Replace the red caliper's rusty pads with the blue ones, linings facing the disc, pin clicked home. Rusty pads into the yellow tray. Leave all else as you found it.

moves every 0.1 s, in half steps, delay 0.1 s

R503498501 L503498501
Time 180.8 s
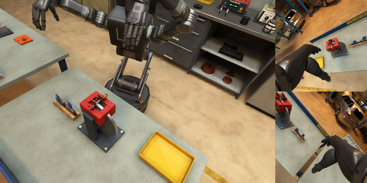C549 R396611457500600500466500406096t515488623i521606624m504606625r487607622l472604602e374607538 L502591404500600500534500594096t515512623i521394624m504394625r487393622l472396602e572586450

B502503499
B509510495
B518519489
B528529484
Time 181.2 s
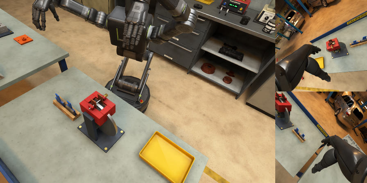C549 R397611456500600500465500406096t515488623i521606624m504606625r487607622l472604602e376607535 L502590401500600500535500594096t515512623i521394624m504394625r487393622l472396602e573586444

B535537480
B541543477
B544546475
L498496505 B546549474
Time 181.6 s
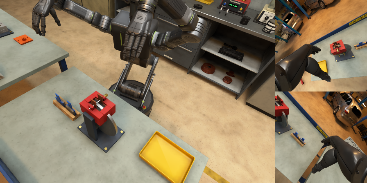C549 R402611441500600500459500409096t515488623i521606624m504606625r487607622l472604602e386607522 L504591379500600500541500591096t515512623i521394624m504394625r487393622l472396602e577587420

B546548474
B543545475
B539540478
B533535481
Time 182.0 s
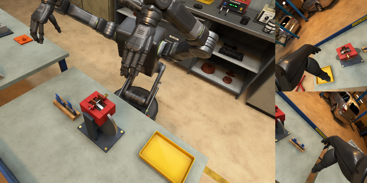C549 R406611425500600500453500412096t515488623i521606624m504606625r487607622l472604602e396607508 L503591356500600500547500588096t515512623i521394624m504394625r487393622l472396602e579586392

R500496507 B525526486
B516517491
B507507496
hold
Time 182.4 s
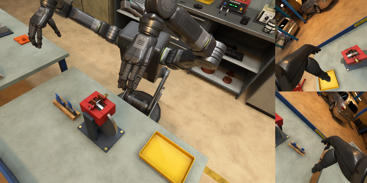C549 R408611418500600500450500413096t515488623i521606624m504606625r487607622l472604602e400607502 L503591346500600501550500587096t515512623i521394624m504394625r487393622l472396602e580586380

hold
hold
hold
hold
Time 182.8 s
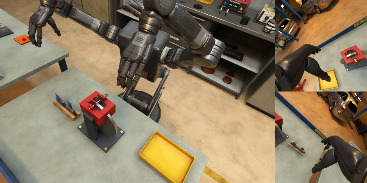C549 R407611419500600500450500413096t515488623i521606624m504606625r487607622l472604602e400607502 L502591348500600500550500587096t515512623i521394624m504394625r487393622l472396602e579586380

hold
hold
hold
E507509
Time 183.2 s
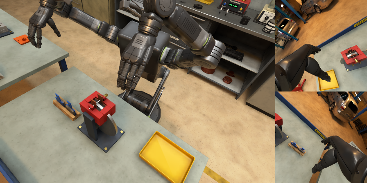C549 R407611419500600500450500413096t515488623i521606624m504606625r487607622l472604602e400607502 L502591347500600500550500587096t515512623i521394624m504394625r487393622l472396602e579586380

E525531
L502500499 E548560
E564580
R503498501 E563578
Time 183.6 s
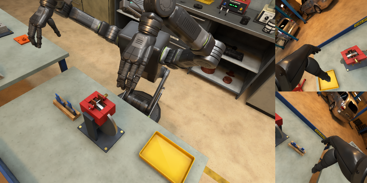C549 R407611419500600500450500413096t515488623i521606624m504606625r487607622l472604602e400607502 L502591347500600500550500587096t515512623i521394624m504394625r487393622l472396602e579586380

E544555
hold
hold
hold
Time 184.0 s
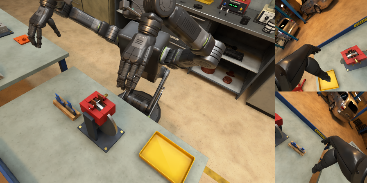C549 R407611419500600500450500413096t515488623i521606624m504606625r487607622l472604602e400607502 L502591347500600500550500587096t515512623i521394624m504394625r487393622l472396602e579586380

hold
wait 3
Li499500500m500507500r500502500
Li497500500m500533494r500520501l501508504
Li495500500m501556473r501552487l503537506
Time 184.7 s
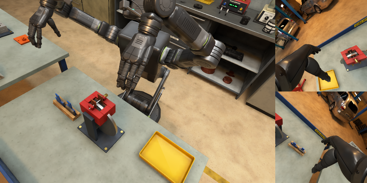C549 R407611419500600500450500413096t515488623i521606624m504606625r487607622l472604602e400607502 L502591347500600500550500587096t515512623i520394624m504404625r488398622l472397603e579586380

Li495500500m502552456r502563458l507561486
Lm502530460r502544447l506556457
Lm501509477r502516459l505528452
Lm501503491r501502485l501504470
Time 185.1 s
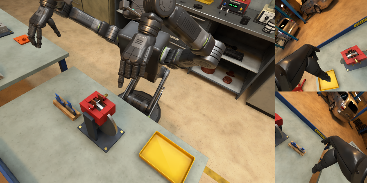C549 R407611419500600500450500413096t515488623i521606624m504606625r487607622l472604602e400607502 L502591347500600500550500587072t515512623i515395624m506456580r490460572l479463570e579586380

Lm500500494r500500498l500499493
Lr500500498l500500498
Lr500499497
L501500502501500502500l500500498
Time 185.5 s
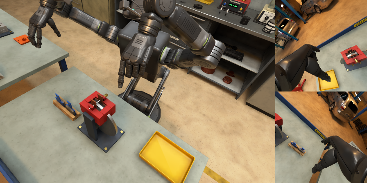C549 R407611419500600500450500413096t515488623i521606624m504606625r487607622l472604602e400607502 L502591347500600500550500587072t515512623i515395624m506456574r490460568l479461561e579586380

L495502504503502503500r500500498
L484508509509502508500
L473514513513504513500
L464520518518506517500e496512489
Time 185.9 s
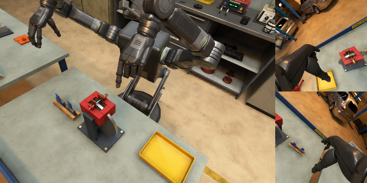C549 R407611419500600500450500413096t515488623i521606624m504606625r487607622l472604602e400607502 L499593348496600505551498586072t515512623i515395624m506456574r490460566l479461560e578588379

L456522525524506522500e496514489
L447524532530506526500e495518485
L442526540537506530500e494524481
L437522546544504532500e493526479
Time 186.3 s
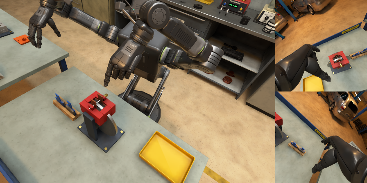C549 R407611419500600500450500413096t515488623i521606624m504606625r487607622l472604602e400607502 L488598355480595525556490582072t515512623i515395624m506456574r490460566l479461560e578591376

L435520551551502534500e490532476
L433510558561500537500e492536475
L434504560570498538500e491540473
L437490559580496537500e494542475
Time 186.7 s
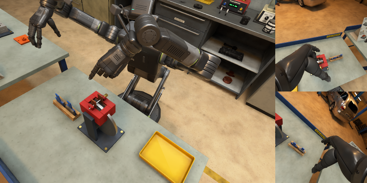C549 R407611419500600500450500413096t515488623i521606624m504606625r487607622l472604602e400607502 L473600368460570559561472575072t515512623i515395624m506456574r490460566l479461560e576598371

L442478555588492536500e493546473
L450466546599488532500e493550473
L458454531608486527500e494552475
L465446514619484522500e494552477
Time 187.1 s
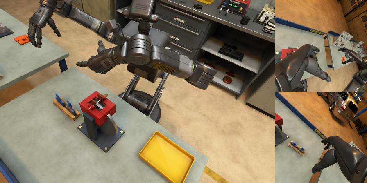C549 R407611419500600500450500413096t515488623i521606624m504606625r487607622l472604602e400607502 L461592378445511583565444551072t515512623i515395624m506456574r490460566l479461560e574607366

L474440492626482517500e502550480
L484438472634484510500e503546482
L492440452640488502500e501542485
L499446439644492496500e504538488
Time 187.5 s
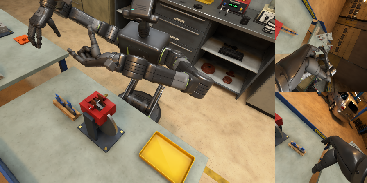C549 R407611419500600500450500413096t515488623i521606624m504606625r487607622l472604602e400607502 L457577372438442553567426496072t515512623i515395624m506456574r490460566l479461560e575615363

L506456430649498491500e508528491
L512466429650506488500e511520494
L514476434645514487500e514514497
L516484446642520489500e515508499
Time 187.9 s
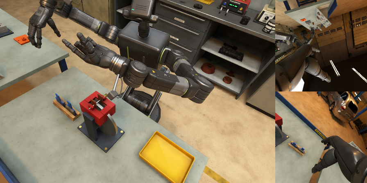C549 R407611419500600500450500413096t515488623i521606624m504606625r487607622l472604602e400607502 L457570355432428483560459431072t515512623i515395624m506456574r490460566l479461560e577619362

L517490456642524491500
L515496468642530491500
L510502480642532491500
L504504494637532492500
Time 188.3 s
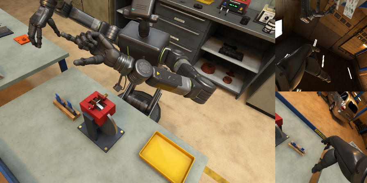C549 R407611419500600500450500413096t515488623i521606624m504606625r487607622l472604602e400607502 L459571346421473445545536418072t515512623i515395624m506456574r490460566l479461560e580619362

L497510511628530491500
L489518525614526487500e494498500
L485524537597522480500e487494500
L481534544581518471500e483496499
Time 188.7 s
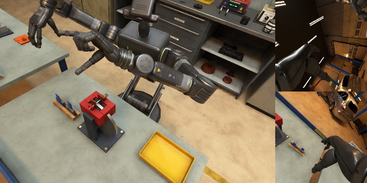C549 R407611419500600500450500413096t515488623i521606624m504606625r487607622l472604602e400607502 L457577350412522459539583461072t515512623i515395624m506456574r490460566l479461560e579619362

L482548552559516461500e478498499
L489560556539514451500e479492501
L501568554518512448500e482490502
L516572547503514446500
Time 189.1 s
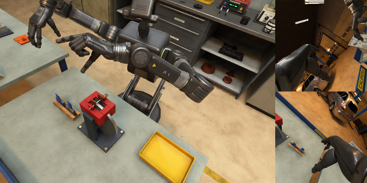C549 R407611419500600500450500413096t515488623i521606624m504606625r487607622l472604602e400607502 L454590361421558478561577481072t515512623i515395624m506456574r490460566l479461560e575617362

L527570537493516448500
L539568527485518450500
L545560521482520453500
L550554517483520455500
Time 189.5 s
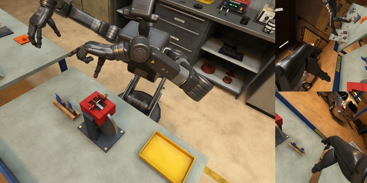C549 R407611419500600500450500413096t515488623i521606624m504606625r487607622l472604602e400607502 L461604367443580481580550468072t515512623i515395624m506456574r490460566l479461560e575616363

L553548514484522459500e508486504
L554540511486522465500
L553534508485522469500
L549528507489520474500
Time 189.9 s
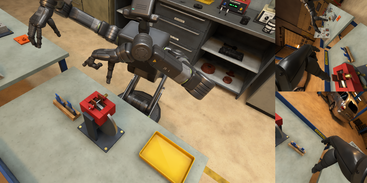C549 R407611419500600500450500413096t515488623i521606624m504606625r487607622l472604602e400607502 L472614370461590479584525451072t515512623i515395624m506456574r490460566l479461560e577614364

L544522506491518478500
L537516504494514481500e506492504
L531512504495512485500e506488504
L525508504496510489500
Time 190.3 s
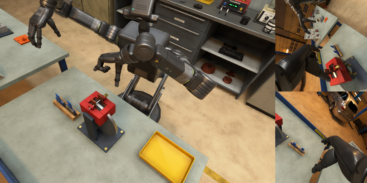C549 R407611419500600500450500413096t515488623i521606624m504606625r487607622l472604602e400607502 L480618370471593478580511442072t515512623i515395624m506456574r490460566l479461560e578613364

L516502503497508492500
L509502503
hold
hold
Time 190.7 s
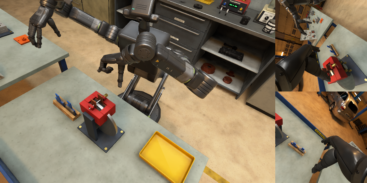C549 R407611419500600500450500413096t515488623i521606624m504606625r487607622l472604602e400607502 L482619371474594478579507439072t515512623i515395624m506456574r490460566l479461560e578613364

hold
hold
hold
L503496501
L504496501
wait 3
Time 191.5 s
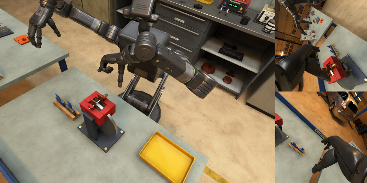C549 R407611419500600500450500413096t515488623i521606624m504606625r487607622l472604602e400607502 L482619371474594478579507439072t515512623i515395624m506456574r490460566l479461560e578613364

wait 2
L500516500t500496501i500509502
L497536497t500491502i500515502
L493556492t500489501i500516501
L492560490498500501500t500487500i500512500
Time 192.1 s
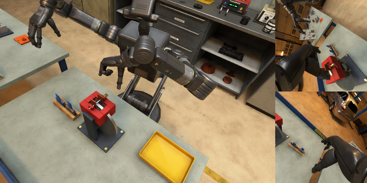C549 R407611419500600500450500413096t515488623i521606624m504606625r487607622l472604602e400607502 L481625370474594478579507439057t515504625i515408626m506456574r490460566l479461560e579617363

L493554492t500489500i500511500
L494544496t500489500i500512500e501516496
L497528497t500488500i500512500
L499518498t500489500i500512500
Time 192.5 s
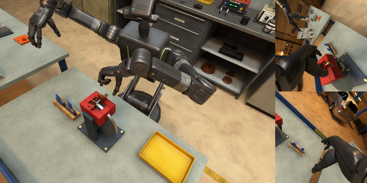C549 R407611419500600500450500413096t515488623i521606624m504606625r487607622l472604602e400607502 L480634368474594477579507439036t515490625i515423626m506456574r490460566l479461560e580621362

L500508500500500500500t500490500i500505500
L502506499t500491500i500505500
Lt500495500i500501500
L503500501t501490498i502516497m500500499r500500499l500499499
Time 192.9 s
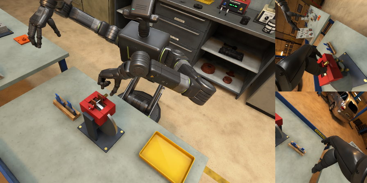C549 R407611419500600500450500413096t515488623i521606624m504606625r487607622l472604602e400607502 L479636368474594477579507439022t515479625i515429626m506456574r490460566l479461560e580622362

Lt500499500i500502500m500500501r500499500l500499500
Lt500495499i500505499m500500501r500499500
Lt499500501i498493501m500500501r500500501
Ll500501500
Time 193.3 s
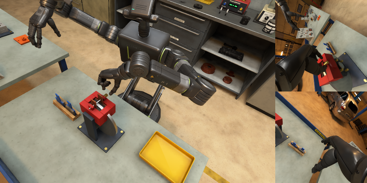C549 R407611419500600500450500413096t515488623i521606624m504606625r487607622l472604602e400607502 L479636368474594477579507439014t515475624i516435625m506456575r490459566l478460560e580622362

hold
Li500499500
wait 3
L499514496
L496528493
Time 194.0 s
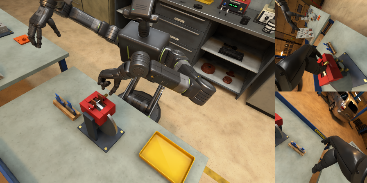C549 R407611419500600500450500413096t515488623i521606624m504606625r487607622l472604602e400607502 L479637368474594477579507439016t515475625i515432625m506456575r490460567l478461560e580622362

L493536492
L494528494
L497518499
hold
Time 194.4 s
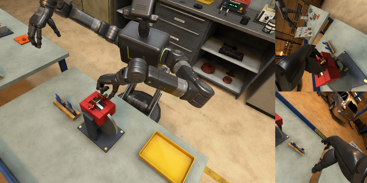C549 R407611419500600500450500413096t515488623i521606624m504606625r487607622l472604602e400607502 L478643367474594477579507439017t515475625i515432625m506456575r490460567l478461560e580625361

hold
hold
Lt501496500i500502500
Lt501494500i500504500
hold
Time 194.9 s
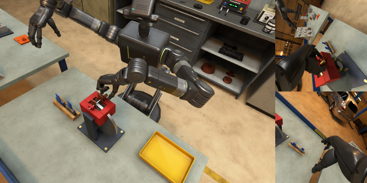C549 R407611419500600500450500413096t515488623i521606624m504606625r487607622l472604602e400607502 L478643367474594476579507439016t514475625i515432625m506456575r490460567l478461560e580625361

Lt501494499i500504500
Lt500494499i500504500
Lt500495500i500504500
Li500504500
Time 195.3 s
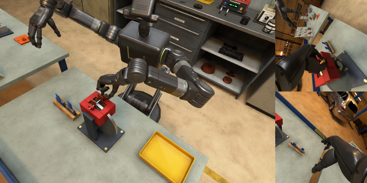C549 R407611419500600500450500413096t515488623i521606624m504606625r487607622l472604602e400607502 L478643367474594477579507439007t515469624i516437625m506456575r490460567l478461560e580625361

Lt500496500i500505500
Lt500501500i500505500
Lt500497499i500501500
Lt501486496i502511496m500500498r500500498l501499499
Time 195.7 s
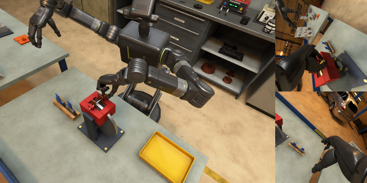C549 R407611419500600500450500413096t515488623i521606624m504606625r487607622l472604602e400607502 L478643367474594477579507439005t515469625i516441626m506456575r490460567l478461560e580625361

Lt502473490i504522490m500500497r500500497l501499497
Lt504466485i506529485
Lm500500497r500500497
L501500502i504530484m500500497r500500497l501500498
Li505529485m500500497l501500498
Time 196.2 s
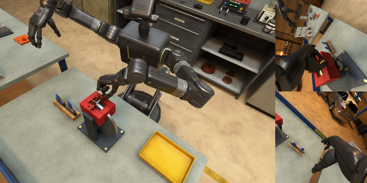C549 R407611419500600500450500413096t515488623i521606624m504606625r487607622l472604602e400607502 L478643367474594477579507439002t515466624i516442625m506456570r490460562l479460556e580625361

Lm500500497r500500497l500500498
Lm500500497r500500497l500500498
L503498501
L504498505m500500497r500499497l500499498
L508496510
